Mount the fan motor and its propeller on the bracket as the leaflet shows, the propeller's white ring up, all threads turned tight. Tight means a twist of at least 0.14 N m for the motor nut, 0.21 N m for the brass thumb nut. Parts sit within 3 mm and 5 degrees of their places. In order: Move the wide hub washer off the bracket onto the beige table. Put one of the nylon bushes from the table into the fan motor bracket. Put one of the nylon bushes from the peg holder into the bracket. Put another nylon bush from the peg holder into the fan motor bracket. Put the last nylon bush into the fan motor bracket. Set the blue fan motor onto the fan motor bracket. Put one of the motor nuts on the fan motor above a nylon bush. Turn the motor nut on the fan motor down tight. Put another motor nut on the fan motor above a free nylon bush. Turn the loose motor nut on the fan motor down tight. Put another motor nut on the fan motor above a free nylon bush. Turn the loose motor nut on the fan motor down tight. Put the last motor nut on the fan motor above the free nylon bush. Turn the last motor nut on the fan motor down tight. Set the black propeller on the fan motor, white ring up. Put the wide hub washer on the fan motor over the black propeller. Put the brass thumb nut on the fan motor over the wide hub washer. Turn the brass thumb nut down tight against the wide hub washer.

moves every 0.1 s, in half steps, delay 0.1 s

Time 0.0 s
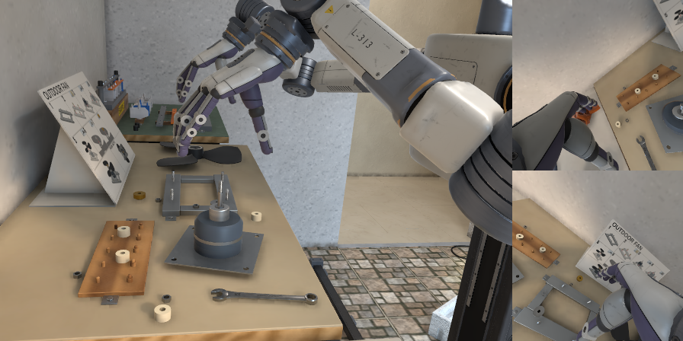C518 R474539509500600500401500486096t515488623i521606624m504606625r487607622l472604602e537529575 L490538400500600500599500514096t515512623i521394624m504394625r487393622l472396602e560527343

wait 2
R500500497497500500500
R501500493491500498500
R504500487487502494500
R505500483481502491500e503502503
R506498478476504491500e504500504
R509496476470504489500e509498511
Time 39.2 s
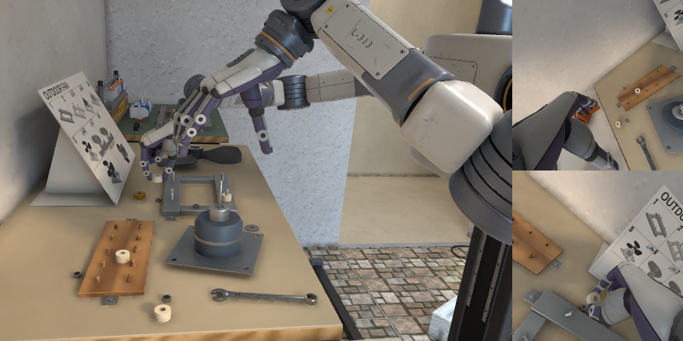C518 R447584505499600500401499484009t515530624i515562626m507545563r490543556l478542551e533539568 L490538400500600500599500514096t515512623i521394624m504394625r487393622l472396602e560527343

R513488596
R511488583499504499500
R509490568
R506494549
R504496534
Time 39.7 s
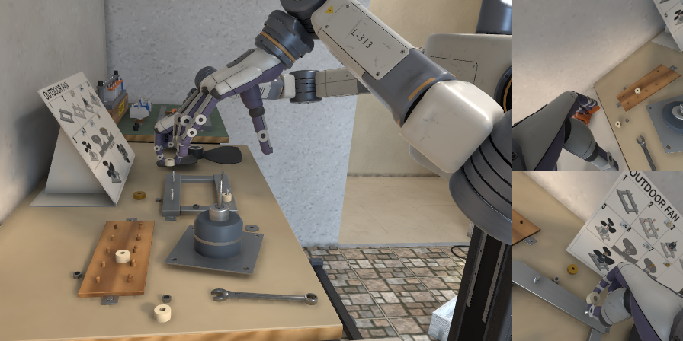C518 R451581525500600499401500486009t515530624i515562626m507545563r490543556l478542551e542536579 L490538400500600500599500514096t515512623i521394624m504394625r487393622l472396602e560527343

R502496518
hold
R500500500
hold
hold
R501510499
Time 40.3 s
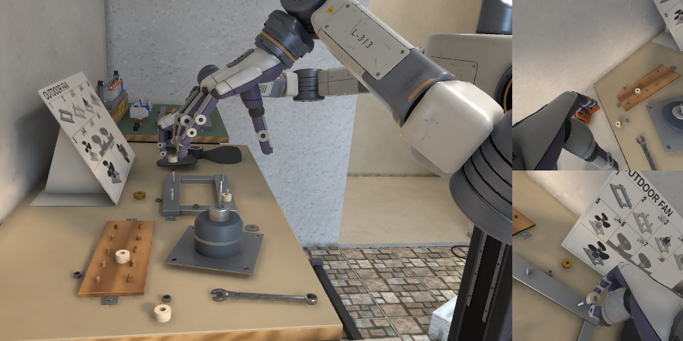C518 R451581529500600499401500486009t515530624i515562626m507545563r490543556l478542551e543536580 L490538400500600500599500514096t515512623i521394624m504394625r487393622l472396602e560527343

R501524499
R501532499
R500528500
R500518500
hold
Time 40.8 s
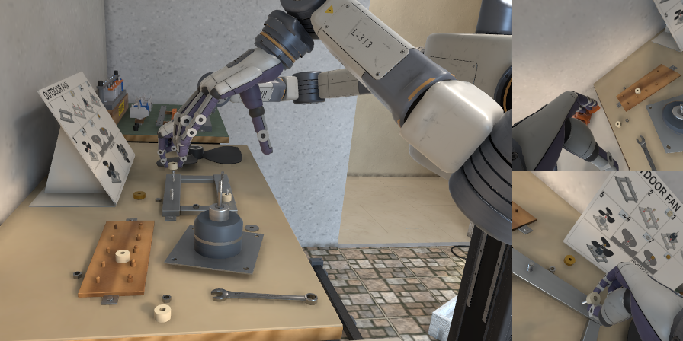C518 R451586528500600499401500486009t515530624i515562626m507545563r490543556l478542551e544538580 L490538400500600500599500514096t515512623i521394624m504394625r487393622l472396602e560527343

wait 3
R501500499
hold
R501506499
R501510501
R500514500
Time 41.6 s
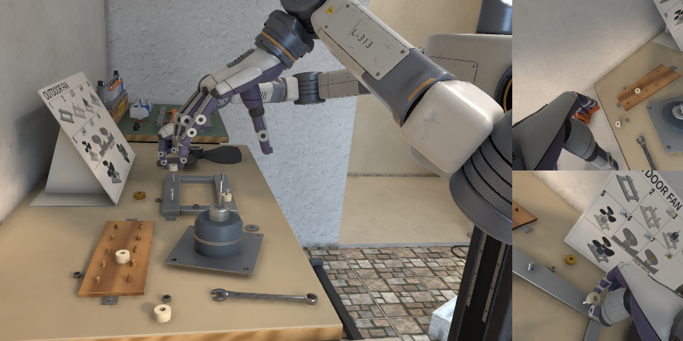C518 R451587528500600499401500486009t515530624i515562626m507545563r490543556l478542551e544538580 L490538400500600500599500514096t515512623i521394624m504394625r487393622l472396602e560527343

R500512500
R500514500e496496499
R500512500e499494501
R500512500
R500510500500502500500
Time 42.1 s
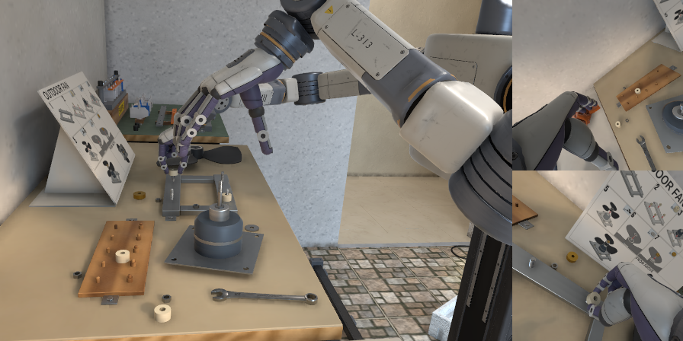C518 R451590528500600500401500486009t515530624i515563626m507545563r490543556l478542551e544538580 L490538400500600500599500514096t515512623i521394624m504394625r487393622l472396602e560527343

R500512500
R500512500
R500512500
R500512500
R500512500
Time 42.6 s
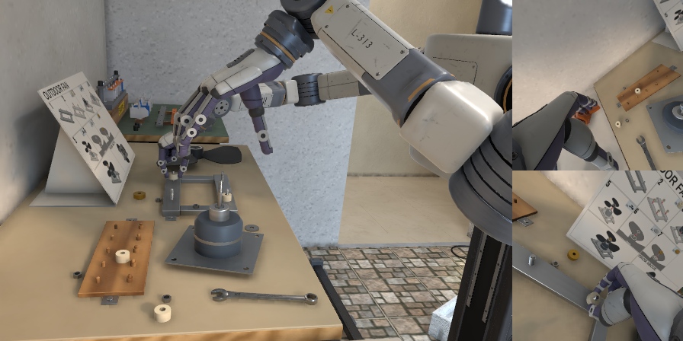C518 R451593528500600500401500487009t515530624i515563626m507545563r490543556l478542551e544539579 L490538400500600500599500514096t515512623i521394624m504394625r487393622l472396602e560527343

R500510500
R500506500t502509497
hold
hold
hold
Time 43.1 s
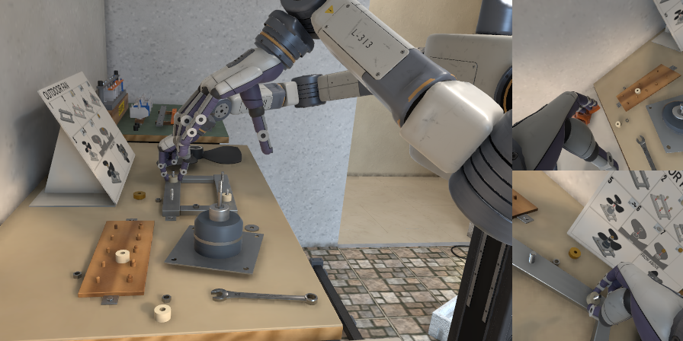C518 R451595528500600500401500487009t515530624i515563626m507545563r490543556l478542551e544540579 L490538400500600500599500514096t515512623i521394624m504394625r487393622l472396602e560527343

Rt501506499i501495498
Rt500501500i500499500
Rt500498500i500502500
Rt500497500i499504500
Rt500494500i500508500m500500501r500499501l500500501
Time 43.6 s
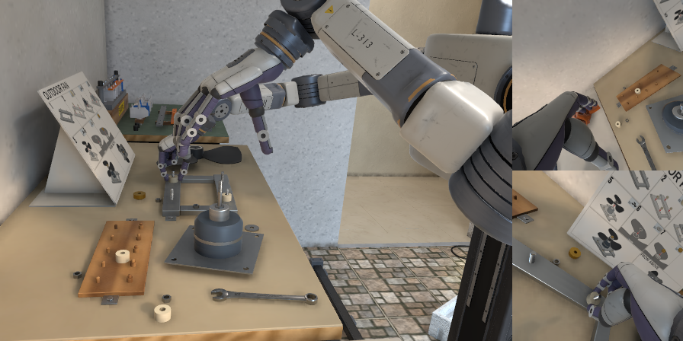C518 R451595528500600500401500487011t515529624i515564626m507545563r490543556l478542551e544540579 L490538400500600500599500514096t515512623i521394624m504394625r487393622l472396602e560527343

Rt500493500i500509499m500498504r500498504l500499504
Rt500496500m500498507l501497504
Ri500502500m500498508r500498506l500499504
R500496500m499500506r500500504
R499484499i500498500m499501504r500500503l500500502
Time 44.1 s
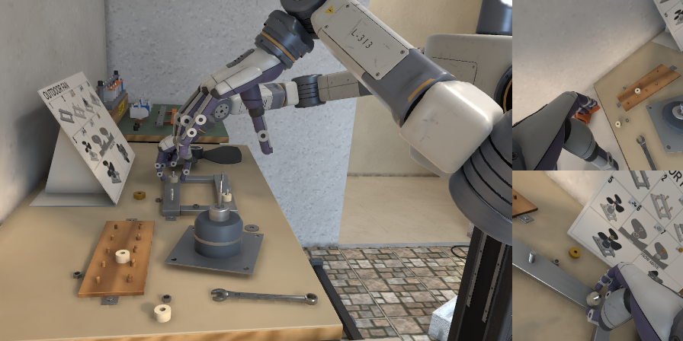C518 R452595528500600500401500487021t515522624i515573625m507543570r490540561l478540555e544540579 L490538400500600500599500514096t515512623i521394624m504394625r487393622l472396602e560527343

R498472493500498500500m500501503r500500502
R497464476500494500500r500500502l500500502
R494466454500492500500r500500502l500500502
R488474427500488500500r500500502
R485486410500486500500l501500501
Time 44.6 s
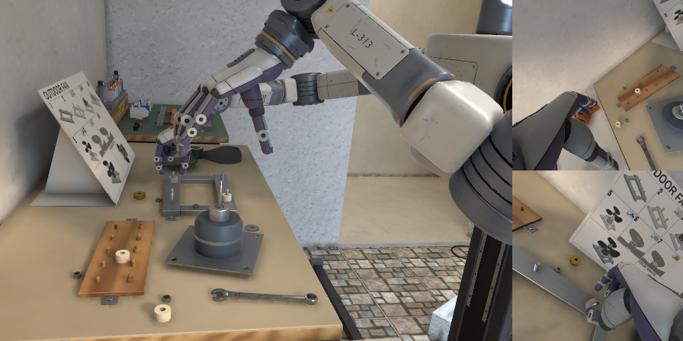C518 R451588522500600499401500483020t515522624i515571625m507544574r490541565l478540558e540539576 L491538400500600500599500514096t515512623i521394624m504394625r487393622l472396602e560527343

R483490397501484499500l501500501
R482490395500482500500
R482488395501482501500
R484492404501484501500e460498437
R486490417500488500500e466496442
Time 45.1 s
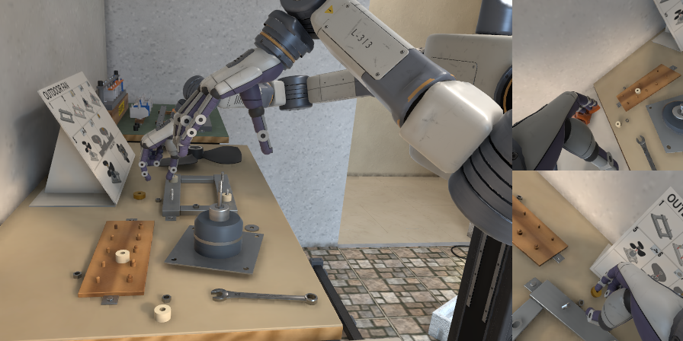C518 R446585497500600500405500469020t515522624i515571625m507544574r490541566l479540559e529540560 L490538400500600500599500514096t515512623i521394624m504394625r487393622l472396602e560527343

R488492433500490500500e475494453
R492494449500492500500
R494496468500494500500
R498500485
hold
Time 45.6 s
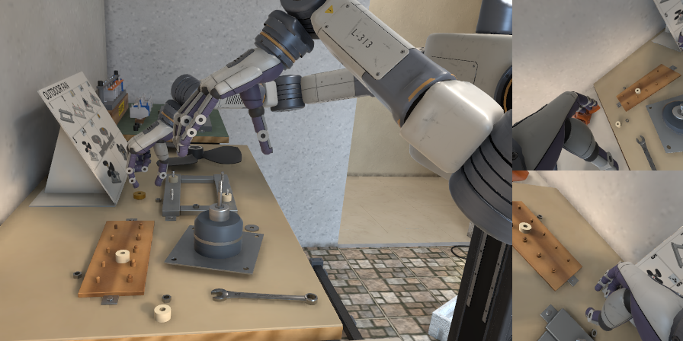C518 R444584484500600501407501462020t515522624i515571625m507544574r490541566l479540559e524539552 L490538400500600500599500514096t515512623i521394624m504394625r487393622l472396602e560527343

R500500500
hold
hold
B500505498
B500515494
B500529489
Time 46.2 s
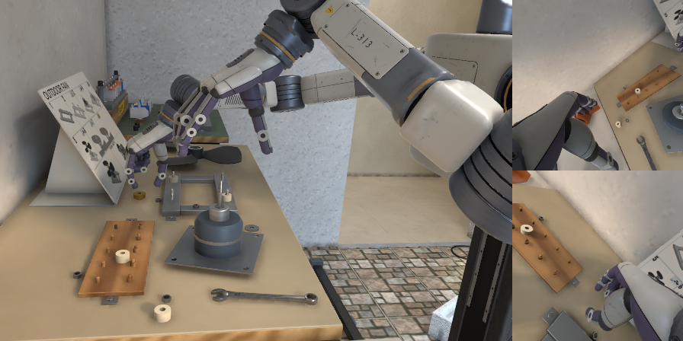C518 R444584483500600500407500463020t515522624i515571625m507544574r490541566l479540559e525539550 L490538400500600500599500513096t515512623i521394624m504394625r487393622l472396602e559527341

B500543484
B499554479
B498560477
B497563475
B496563476
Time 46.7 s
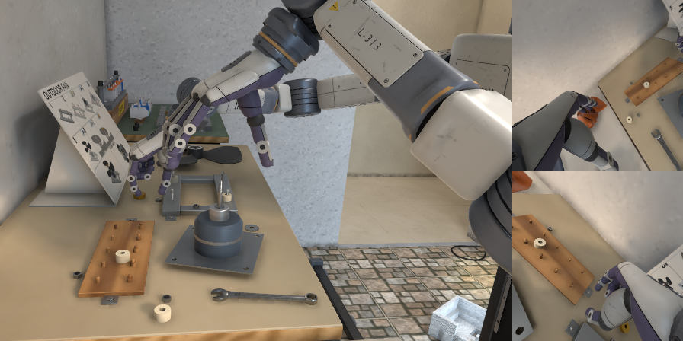C518 R449584470500600500405500469020t515522624i515571625m507544574r490541566l479540559e533539535 L490538383500600500600500507096t515512623i521394624m504394625r487393622l472396602e555527325

B495559477
B494553479
B495542483
B496530488
B498516494
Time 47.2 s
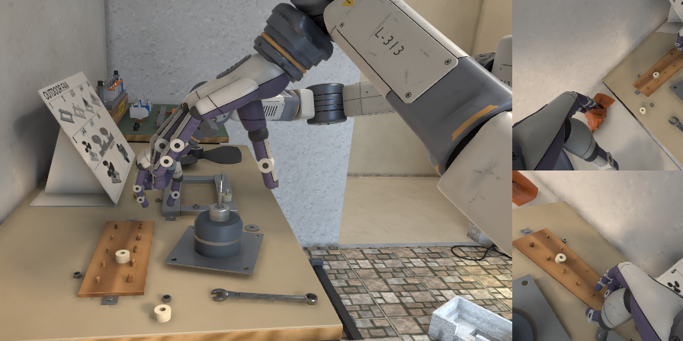C518 R456584454500600501403500476020t515522624i515571625m507544574r490541566l479540559e546539511 L490538365500600501600500499096t515512623i521394624m504394625r487393622l472396602e550527299

hold
hold
hold
hold
hold
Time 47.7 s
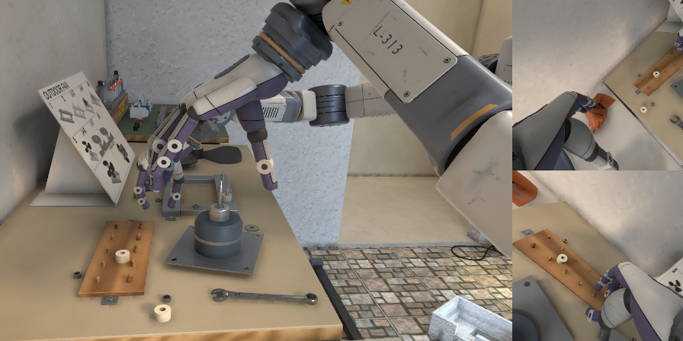C518 R456584455500600500403500477020t515522624i515571625m507544574r490541566l479540559e546539510 L490538366500600500600500498096t515512623i521394624m504394625r487393622l472396602e550527299

hold
hold
hold
hold
hold
R494502483
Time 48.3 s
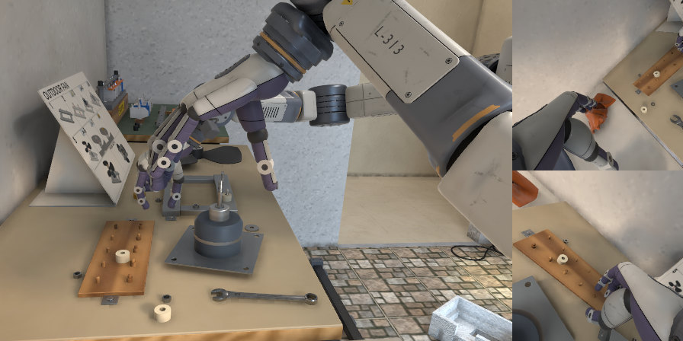C518 R456584455500600500403500477020t515522624i515571625m507544574r490541566l479540559e546539510 L490538365500600500600500498096t515512623i521394624m504394625r487393622l472396602e550527298

R488506465
R482508446
R477510433
R472512423
R471514419
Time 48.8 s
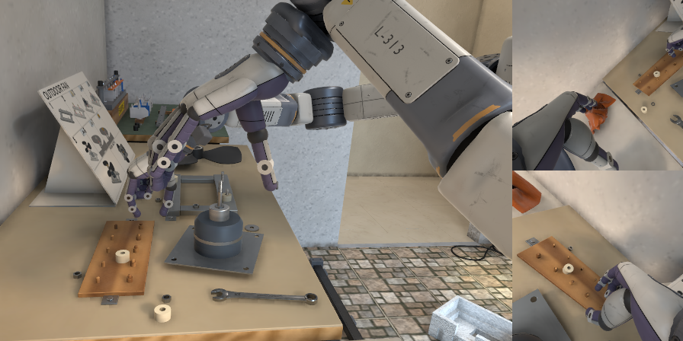C518 R452586443501600500403501477020t515522624i515571625m507544574r490541566l479540559e541540498 L490538365500600500600500498096t515512623i521394624m504394625r487393622l472396602e550527298

R474512425
R477510436
R484508453
R490504466
R495502482
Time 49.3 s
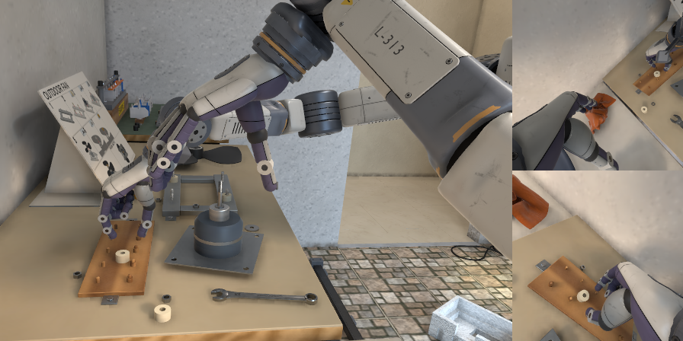C518 R447588428501600500403501477020t515522624i515571625m507544574r490541566l479540559e536540485 L490538365500600500600500498096t515512623i521394624m504394625r487393622l472396602e550527298

hold
hold
hold
R499514501499500501500
R496526502
R496536502e503512494
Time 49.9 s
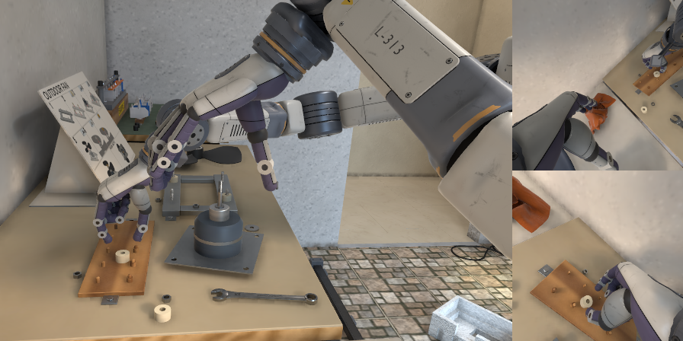C518 R446590426500600500403500477020t515522624i515571625m507544574r490541566l479540559e536542482 L490538365500600500600500498096t515512623i521394624m504394625r487393622l472396602e550527298

R497536500e503510494
R500530500e503508497
R501522499
hold
R500506500
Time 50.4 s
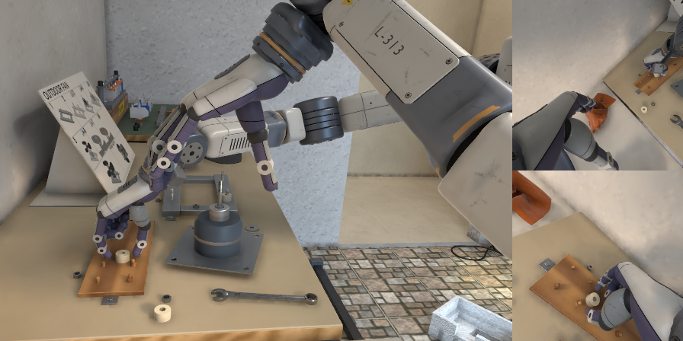C518 R446597426500600500403500477020t515522624i515571625m507544574r490541566l479540559e536544481 L490538365500600500600500498096t515512623i521394624m504394625r487393622l472396602e550527298

Ri499501500
Rt500511500i500490500
hold
Rt500511500i501489500
Rt500502499i500498499
Rt501505498i501495498m500500498r500500498l500500499
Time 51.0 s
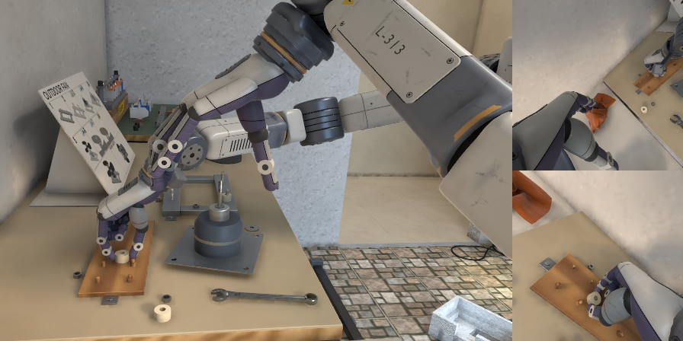C518 R446597426500600500403500477009t515529625i515564626m507544574r490541566l479540559e536544481 L490538365500600500600500498096t515512623i521394624m504394625r487393622l472396602e550527298

Rt501507497i501493497m500500497r500500497l500500497
Ri501493498
Rt501508498m500500497r500500497
Rm500500497r500500497l501501498
Rm500500497l501501498
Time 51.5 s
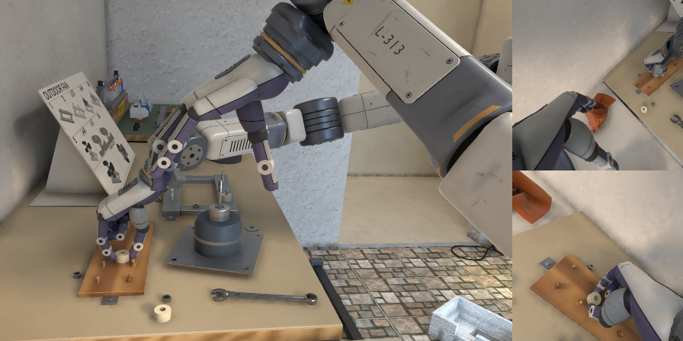C518 R446597426500600500403500477009t515530624i516563625m507544571r490540562l479540556e536544481 L490538365500600500600500498096t515512623i521394624m504394625r487393622l472396602e550527298

Rm500500497r500500497l501501498
R500498500m500500497l500500498
R499488501m500500497r500501497l500500498
R500474506
R503466524m500500497r499501498l500501498
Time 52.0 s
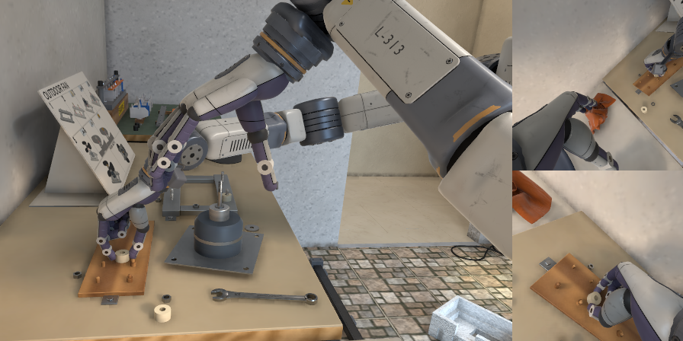C518 R445596427500600500403500477008t515530624i515563625m507544566r491541558l479541553e536543482 L490538365500600500600500498096t515512623i521394624m504394625r487393622l472396602e550527298

R508466548
R509474576500502500500
R511480594500504500500m500501499r500501499
R512484606500506500500e526492581
R515482608e529488581
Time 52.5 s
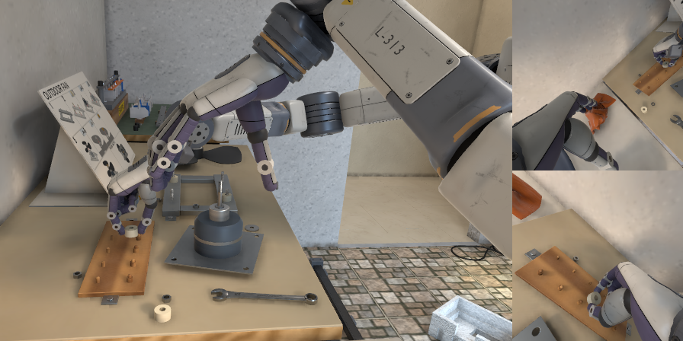C518 R447590440499600500402499478009t515530624i515563625m507544563r490542557l478542551e539542493 L490538365500600500600500498096t515512623i521394624m504394625r487393622l472396602e550527298

R515482611500504500500e533488576
R515482611499504499500e536490571
R515484611500506500500
R515484611
R513482607501504499500
